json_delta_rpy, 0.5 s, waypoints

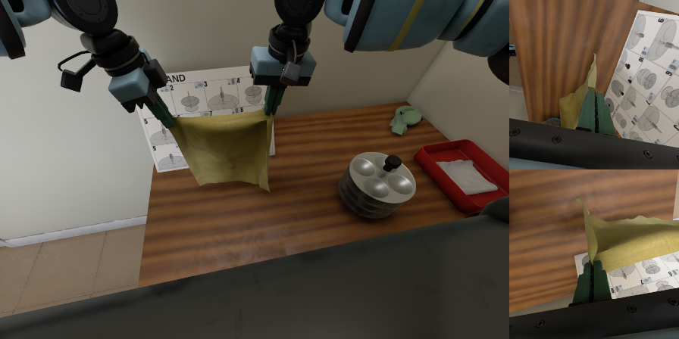R 521 -124 284, 7 14 -99, -2 99 14, 2. L 522 101 286, 1 -21 -98, 100 1 1, 2. Base. Camera 154 -14 565, 58 -12 -80, -20 -98 0

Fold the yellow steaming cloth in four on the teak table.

{"right": {"position": {"x": 0.1, "y": 0.0, "z": -1.5}, "rotation": {"roll": -0.1, "pitch": -0.5, "yaw": 6.0}, "grip": 0.05}, "left": {"position": {"x": 0.0, "y": -0.1, "z": -1.5}, "grip": 0.00}}
